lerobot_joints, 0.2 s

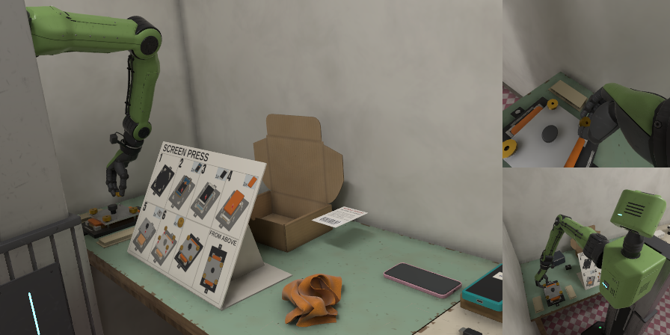R joints -62 85 88 11 93, 266 -493 81, -14 20 -97, 99 -1 -15, 17, tips 15 31 124, 24 62 124, 6 64 125, -10 43 56. Torso joints 789. Base. Camera -1096 345 528, 66 -70 -26, -74 -66 -10
{"j1.pos": -61.5, "j2.pos": 85.1, "j3.pos": 88.2, "j4.pos": 10.9, "j5.pos": 92.6, "grip.pos": 18, "thumb_x.pos": 15.0, "thumb_y.pos": 31.0, "thumb_z.pos": 124.0, "index_x.pos": 23.6, "index_y.pos": 62.0, "index_z.pos": 124.3, "middle_x.pos": 5.7, "middle_y.pos": 64.2, "middle_z.pos": 124.9, "ring_x.pos": -9.9, "ring_y.pos": 43.0, "ring_z.pos": 55.6, "t1.pos": 788.8, "forward.pos": 0.0, "left.pos": 0.0, "turn_left.pos": 0.0}

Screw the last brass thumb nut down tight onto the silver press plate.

{"j1.pos": -60.7, "j2.pos": 83.8, "j3.pos": 92.6, "j4.pos": 1.4, "j5.pos": 89.0, "grip.pos": 2, "thumb_x.pos": 15.1, "thumb_y.pos": 42.6, "thumb_z.pos": 120.8, "index_x.pos": 23.0, "index_y.pos": 58.9, "index_z.pos": 123.4, "middle_x.pos": 5.7, "middle_y.pos": 56.2, "middle_z.pos": 122.0, "ring_x.pos": -9.9, "ring_y.pos": 43.0, "ring_z.pos": 55.5, "t1.pos": 789.7, "forward.pos": 0.0, "left.pos": 0.0, "turn_left.pos": 0.0}
